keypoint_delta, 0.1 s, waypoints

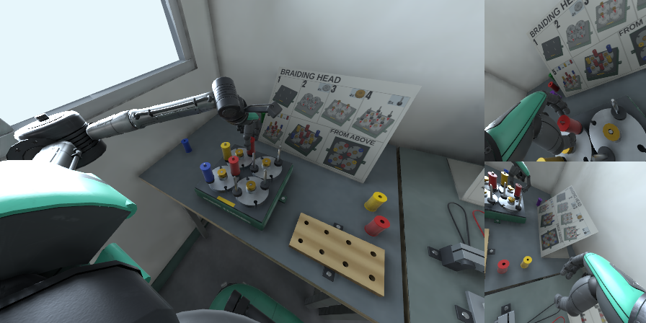R 463 248 185, 0 100 -1, -25 1 97, 37, tips 15 21 124, 24 73 125, 6 73 125, -10 40 66, -21 39 59. L 2 344 426, 0 100 -1, -34 -1 -94, 37, tips 15 -21 124, 24 -73 125, 6 -73 125, -10 -41 61, -21 -40 55. Base. Head 31 38. Camera 468, -6 71 70, 100 8 0

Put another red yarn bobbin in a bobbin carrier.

R500500500501500496499500505t500500500m500500500r500500500l500500500 L501477504498500495501500504t500501500i500500500m500500500r500500503l500500503 B500500500 E497499
